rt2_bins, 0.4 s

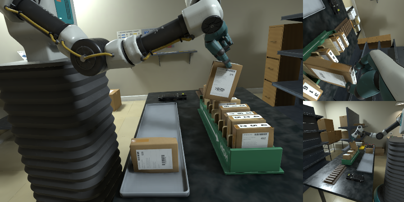R 629 -18 999, 53 10 -84, -18 98 1, 11, tips 15 29 124, 15 65 125, 7 44 64, -10 42 58, -21 41 52. Base. Camera 560 -662 1093, -26 91 -31, 97 25 -9

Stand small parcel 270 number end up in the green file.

0 137 130 99 131 111 128 255 128 128 128 128 128 128 128 128 128 128 128 128 128 128 128 128 128 128
